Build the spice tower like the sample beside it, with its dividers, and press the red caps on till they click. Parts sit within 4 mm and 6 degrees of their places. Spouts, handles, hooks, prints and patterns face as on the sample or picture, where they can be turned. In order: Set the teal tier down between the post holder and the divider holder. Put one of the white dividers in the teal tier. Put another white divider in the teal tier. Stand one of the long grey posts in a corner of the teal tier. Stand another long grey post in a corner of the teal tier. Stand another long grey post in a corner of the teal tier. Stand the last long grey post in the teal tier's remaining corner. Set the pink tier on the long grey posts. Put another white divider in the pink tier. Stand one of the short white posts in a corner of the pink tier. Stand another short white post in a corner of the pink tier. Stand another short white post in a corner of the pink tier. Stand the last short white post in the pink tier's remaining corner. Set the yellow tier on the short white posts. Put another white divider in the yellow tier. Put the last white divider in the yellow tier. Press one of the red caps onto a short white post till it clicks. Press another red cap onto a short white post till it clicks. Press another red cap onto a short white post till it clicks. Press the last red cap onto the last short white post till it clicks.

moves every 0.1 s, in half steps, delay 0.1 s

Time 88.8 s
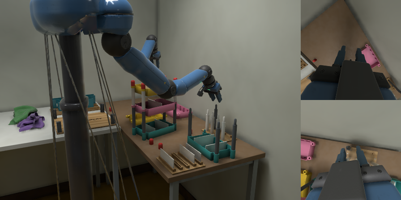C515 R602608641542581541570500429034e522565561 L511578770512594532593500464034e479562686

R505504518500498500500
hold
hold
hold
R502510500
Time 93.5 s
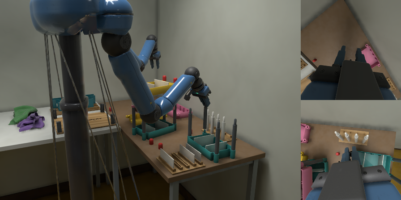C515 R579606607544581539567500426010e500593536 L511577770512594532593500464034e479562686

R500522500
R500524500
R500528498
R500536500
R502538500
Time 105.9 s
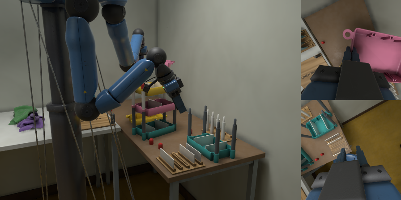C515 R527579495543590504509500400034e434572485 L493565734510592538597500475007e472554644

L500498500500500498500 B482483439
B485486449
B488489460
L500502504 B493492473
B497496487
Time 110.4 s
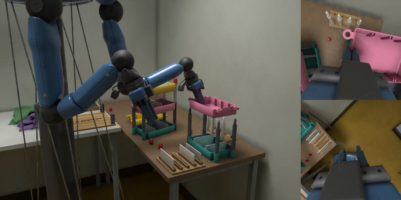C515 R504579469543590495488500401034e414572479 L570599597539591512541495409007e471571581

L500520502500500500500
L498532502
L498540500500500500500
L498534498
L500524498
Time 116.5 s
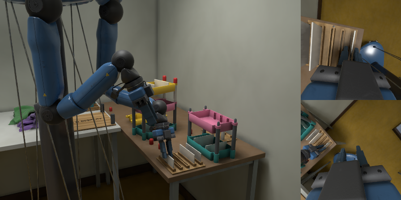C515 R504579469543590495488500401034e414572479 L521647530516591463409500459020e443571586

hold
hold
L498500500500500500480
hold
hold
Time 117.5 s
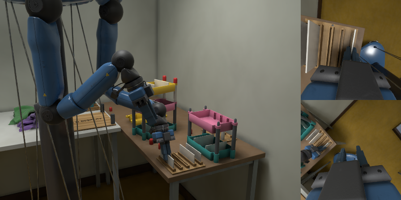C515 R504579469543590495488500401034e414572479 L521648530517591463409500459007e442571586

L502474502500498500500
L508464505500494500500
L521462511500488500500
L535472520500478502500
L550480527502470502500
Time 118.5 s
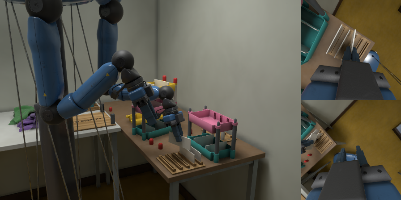C515 R504579469543590495488500401034e414572479 L538625540531591473435500424007e445572583

L540420528500466500500
L540422528500466500500
L540424530500464500500
L540430532500464500500
L540440532500466500500
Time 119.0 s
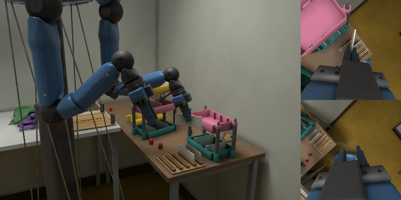C515 R504579469543590495488500401034e414572479 L550603548538591485464500407007e454572580

L542452533500466500500
L544462535502464500500
L544474537502464500500
L545482539500464498500
L547492539500466498500
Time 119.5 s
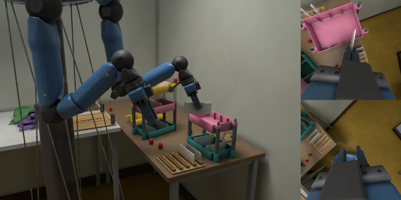C515 R504579469543590495488500401034e414572479 L562594558541591499498500400007e466572577

L547500541500466500500
L547508543500464500500
L547514543500464500500
L545516541500468500500
L540516536500472500500
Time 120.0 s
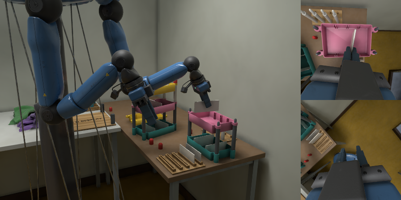C515 R504579469543590495488500401034e414572479 L575596570539591512531500405007e478570575

L528518526502478500500
L515518515502488500500
L506512506
L500506500
L498504498
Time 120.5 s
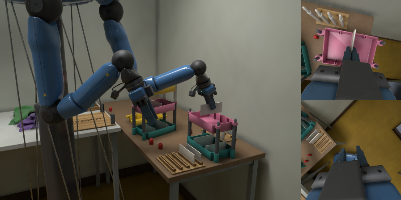C515 R504579469543590495488500401034e414572479 L580600574537591517541500409007e482569575

L500504500
L500502500
hold
hold
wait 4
L502502500500498498500
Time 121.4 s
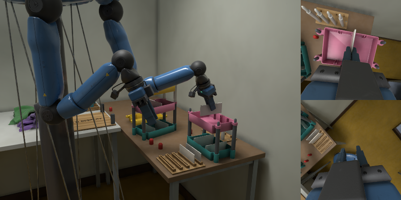C515 R504579469543590495488500401034e414572479 L580601574537591517541500409007e482569575

L504504502500498496500
L502504500502498494500
L500504500
L498506500502500496500
L498508500
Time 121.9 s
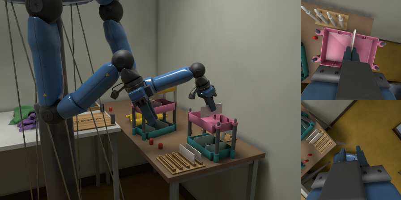C515 R504579469543590495488500401034e414572479 L580603574541589518542500409007e480569575

L498506498
L496506496
L496506498500500502500
L498506500498500504500
L500506500498500504500
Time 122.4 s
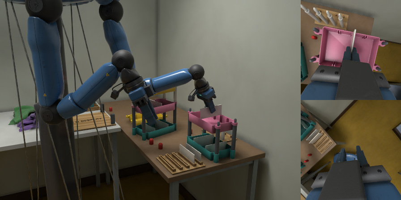C515 R504579469543590495488500401034e414572479 L580605574540590518542500409007e479569575

L500506500498500504500
L500508500498500504500
L500510500498500504500
L500506500
hold
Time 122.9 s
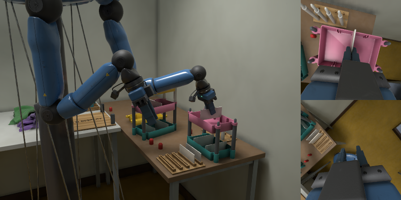C515 R504579469543590495488500401034e414572479 L580607574537591517542500409007e481569575

hold
L500512500
L500526500
L500530500
L500524500
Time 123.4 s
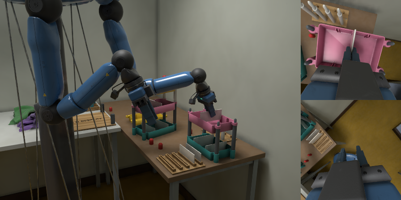C515 R504579469543590495488500401034e414572479 L580611574537591517542500409007e480569575

L498518500
L498512500500500500513
hold
hold
hold
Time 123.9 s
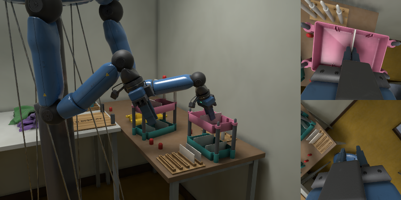C515 R504579469543590495488500401034e414572479 L580614574537591517542500409007e479569576

hold
hold
L500498500
L500486500
L500472502500500500514
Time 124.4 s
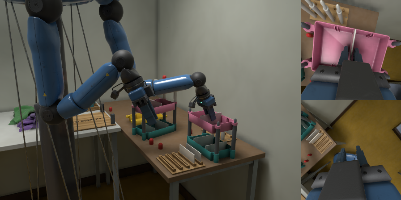C515 R504579469543590495488500401034e414572479 L580613574537591517542500409020e480569576

L502456504
L505444512498500502500
L516452535496500504500
L530472558496500506500
L544496569497500508500
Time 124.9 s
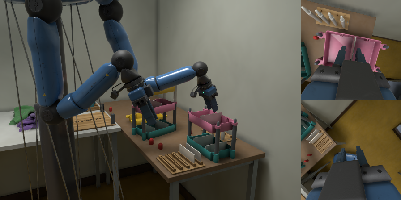C515 R504579468543590495488500401034e414572479 L584602581534593515542499409034e486567577

L556516569497500508500
L562532564498500506500
L562540560498502504500
L555546553498502504500
L547546545
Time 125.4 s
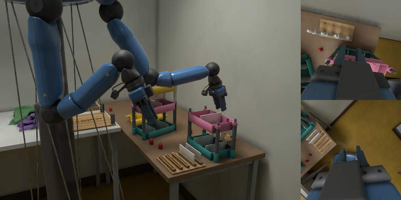C515 R504579469543590495488500401034e414572479 L600611598528595512541500409034e504559584

L532534532
L517522519
L506510508
hold
L500500498
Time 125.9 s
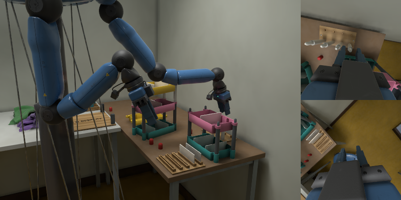C515 R504579469543590495488500401034e414572479 L605616603528595512541500409034e509555586

hold
L500502500
L498510498
L496522498
L498536498
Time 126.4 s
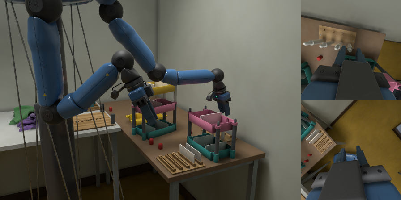C515 R504579469543590495488500401034e414572479 L605619603528595513541500409034e509555586

L500544498
L500538500500502500500
L498526500
L500512500
hold
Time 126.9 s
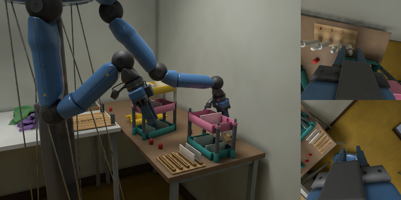C515 R504579469543590495488500401034e414572479 L605628603528595512540500408034e511554586

hold
L498498500500500500466
hold
L500500500
hold
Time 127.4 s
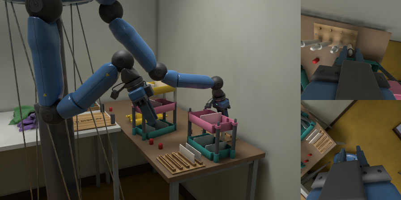C515 R504579469543590495488500401034e414572479 L604628603528595512540500408012e510554586

hold
hold
L500496500
L500486500
L500472498
L499452492
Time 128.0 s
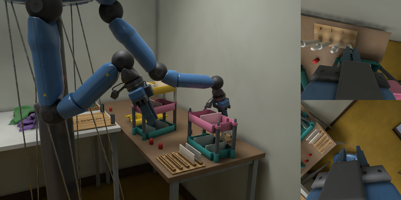C515 R504579469543590495488500401034e414572479 L605626603528595512540500408010e510554586

L501434480502500498500
L503428458502502498500
L508428435502504496500
L509430425502504496500
L509430425502502496500
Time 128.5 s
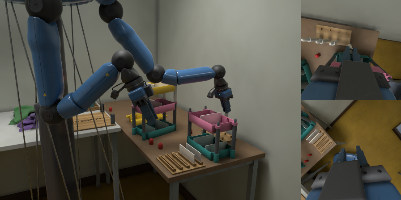C515 R504579469543590495488500401034e414572479 L606605589532594513538500408010e508556580

L509430427502502496500
L507430427502504496500
L506426430500504498500
L502422432500504500500
L493428428498504504500
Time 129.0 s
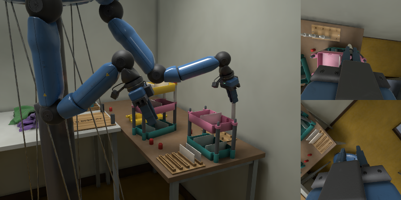C515 R504579469543590495488500401034e414572479 L607587571535593513536500407010e511553572

L487438425498504506500
L483452427499504508500
L482466435496504506500
L487490457496502504500
L493506480
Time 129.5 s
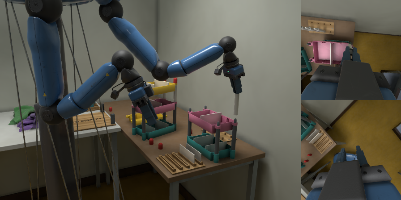C515 R504579468543590495488500401034e414572479 L603574552530595510532500405010e514549564

L498508494
hold
L500500500
hold
L500500500
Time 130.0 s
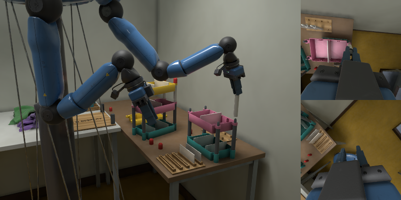C515 R504579469543590495488500401034e414572479 L603575551530595510532500405010e514550564

L500506502
L500514502
L500518502
L500518500
L500520500
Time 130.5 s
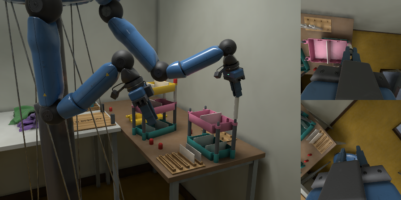C515 R504579469543590495488500401034e414572479 L603579551530595510532500405010e513551564

L500524500
L498530500
L498536500500500502500
L500538500
L500534500
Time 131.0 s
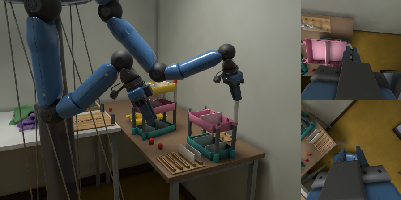C515 R503579469543590495488500401034e414572479 L603583551531595510533500405010e512551564

L498530500
L498528502
L500516502
L500504500
L500502500
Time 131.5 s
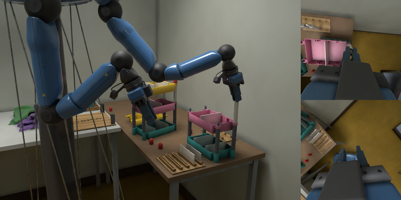C515 R504579469543590495488500401034e414573479 L603583551530595510533500405010e512552564

hold
hold
hold
L498500500500500502524
hold
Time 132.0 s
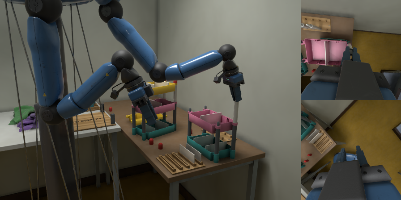C515 R504579469543590495488500401034e414572479 L603583551530595510533500405010e512552564

hold
hold
hold
hold
L500492500
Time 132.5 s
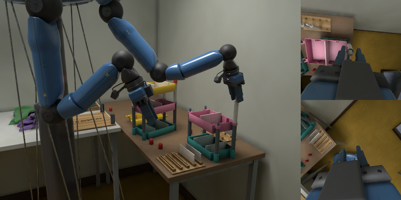C515 R504579469543590495488500401034e414572479 L603583551529595510533500405034e512551564

L500482500
L498466506
L493448514500498498500
L486450533500496496500
L481472555502494496500
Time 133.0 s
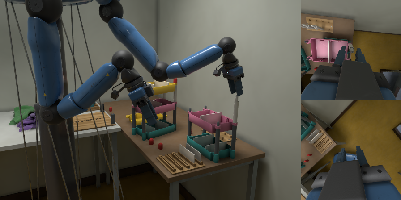C515 R504579468543590495488500401034e414572479 L602573555530595511534500406034e513551565

L482504571502494496500
L489534577502494498500
L495552578502492498500
L497558578502492498500
L495558578502492498500
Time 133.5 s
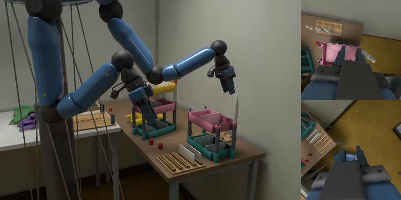C515 R504579469543590495488500401034e414572479 L599582576532594514540500408034e506557574

L493556581502492498500
L493556581502492498500
L493554581502492498500
L491554581502492498500
L491554581502492496500
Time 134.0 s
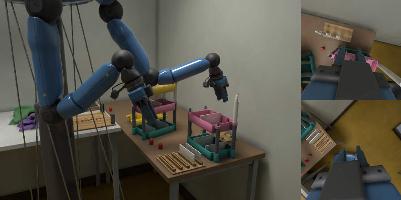C515 R504579469543590495488500401034e414572479 L597598598532593518547500412034e501561582

L491554581502492496500
L491552581502492498500
L491548579502492498500
L491544575502492498500
L492536561502494498500
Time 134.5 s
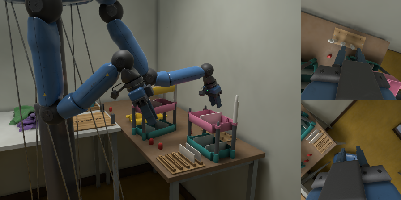C515 R504579469543590495488500401034e414572479 L595612620533592521554500416034e498561589

L497524540
L497512520500498498500
hold
L498500500
hold
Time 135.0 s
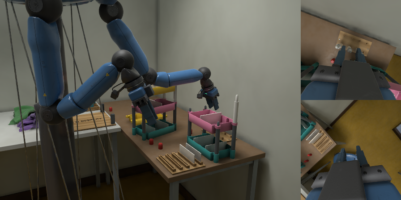C515 R504579469543590495488500401034e414572479 L595616626534591522555500417034e498561591

hold
L500512498
L498524498
L498536498502500500500
L498544500
L500536500
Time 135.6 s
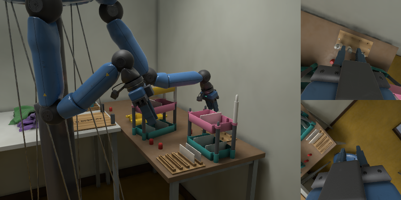C515 R504579469543590495488500401034e414572479 L594623626534591523555500417034e498561591

L500524500
L500514500
hold
hold
L498498500500500500466
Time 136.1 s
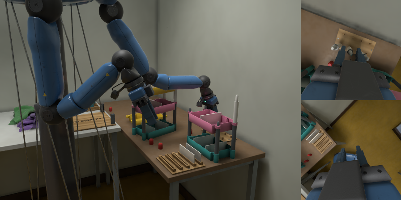C515 R504579469543590495488500401034e414572479 L594627626534591523555500417034e499561591

hold
hold
hold
hold
hold
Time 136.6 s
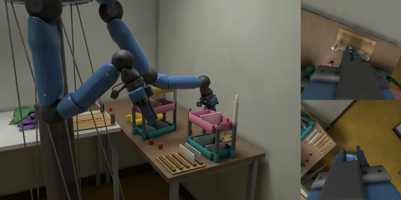C515 R504579469543590495488500401034e414572479 L594627626534591523555500417010e498561591

L500498500
L500488500
L500472500
L498452498500500502500
L496436494498498502500
L489422487496496504500
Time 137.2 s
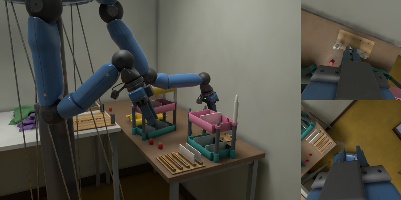C515 R504579469543590495488500401034e414572479 L594619626533592523555501417010e497562591

L483414479495494508500
L478410473496494506500
L476410469500494502500
L474412466502492498500
L474414466506492494500
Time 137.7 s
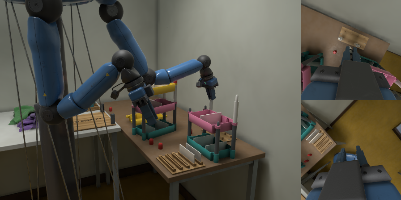C515 R504579469543590495488500401034e414572479 L588595619529593523560501420010e496563588

L472414464507492492500
L472418462507492492500
L471436460502492498500
L472458462496494504500
L480484473496496504500
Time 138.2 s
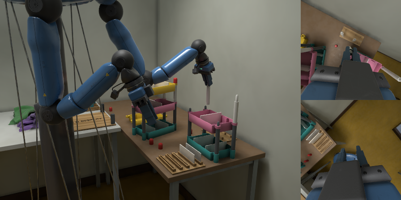C515 R504579469543590495488500401034e414572479 L580574609532590528566500425010e494564584

L491504487
L496508496498498502500
hold
L500500500500500500500
hold
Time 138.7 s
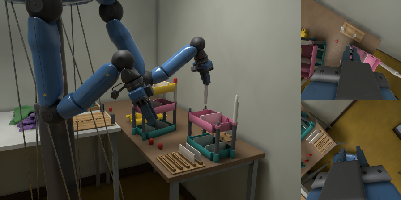C515 R504579469543590495488500401034e414572479 L578575606530591527567500426010e494564583

hold
hold
L500506502
L502512502
L500516502500500498500
L500518500
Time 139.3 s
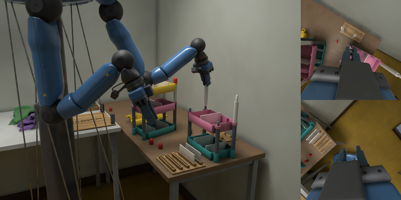C515 R504579469543590495488500401034e414572479 L578577606530591527567500426010e493565583

L500522500
L500524500
L498528498
L500536500
L502540502
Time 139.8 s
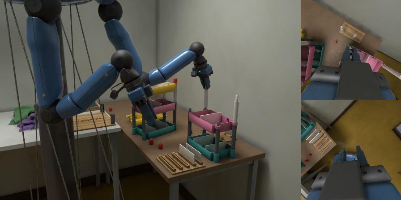C515 R503579468543590495488501401034e414572479 L578582606532591528567500426010e490566583

L502536502
L500530500
L500528500
L502516502
L502504502
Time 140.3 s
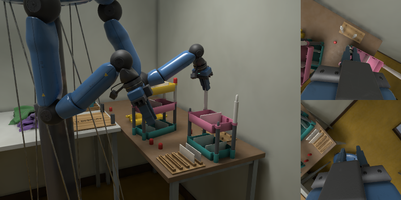C515 R503579468543590495488500401034e414572479 L578582606532590528567499426010e489566583

L502502502
L500500500
hold
hold
L498500500500500500524
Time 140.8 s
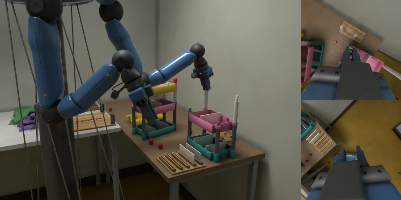C515 R504579469543590495488500401034e414573479 L578582606531591528567500426010e490566583

hold
hold
hold
L500500500
hold
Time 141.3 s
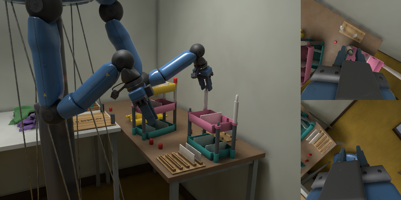C515 R504579469543590495488500401034e414572479 L578583606531591528567500426034e490566583

L500492500
L500480500
L502468500
L508454501
L515458509
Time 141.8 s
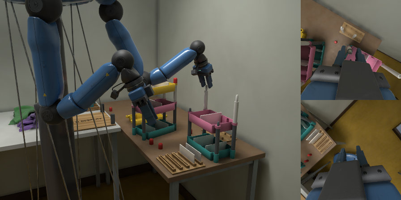C515 R504579469543590495488500401034e414572479 L579576606531591528567500426034e493564583

L522482525500502502500
L527508544498502504500
L532524564496502504500
L531540574494504504500
L527552572494504504500
